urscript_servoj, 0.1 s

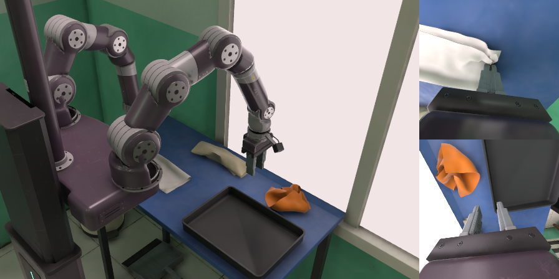R joints 12 36 22 94 0 28 -102, 457 -272 162, 0 0 -100, -100 -1 0, 36. L joints 3 28 73 72 24 7 -29, 354 194 14, 1 -5 -100, 2 100 -5, 3. Torso joints 804. Base. Camera -444 -913 1041, 60 56 -58, 69 -72 1
servoj([0.2058, 0.6347, 0.3800, 1.6381, 0.0019, 0.4919, -1.7837]) # right
rq_move(157) # right
servoj([0.0593, 0.4961, 1.2670, 1.2582, 0.4251, 0.1261, -0.5042]) # left
rq_move(247) # left
set_torso([0.804])
set_base([0.000, 0.000, 0.0000])

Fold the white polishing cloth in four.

servoj([0.2058, 0.6346, 0.3794, 1.6376, 0.0020, 0.4932, -1.7837]) # right
servoj([0.0477, 0.5047, 1.2653, 1.2545, 0.4288, 0.1241, -0.4964]) # left
rq_move(250) # left
